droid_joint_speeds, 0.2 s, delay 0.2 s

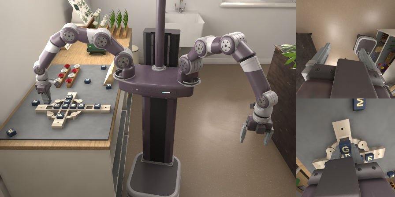R joints 74 42 25 75 -9 36 13, 176 -652 101, -7 -8 -99, -98 -17 8, 35. L joints 43 37 18 80 0 45 -43, 398 502 160, 0 0 -100, 0 -100 0, 94. Torso joints 819. Base. Camera 1301 180 932, -82 -15 -55, -18 98 0

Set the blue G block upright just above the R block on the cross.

[-0.01, 0.03, 0.00, -0.02, 0.00, -0.01, 0.01, 1.00, 0.00, 0.00, 0.00, 0.00, 0.00, 0.00, 0.00, 0.00, 0.000, 0.000, 0.000, 0.00]
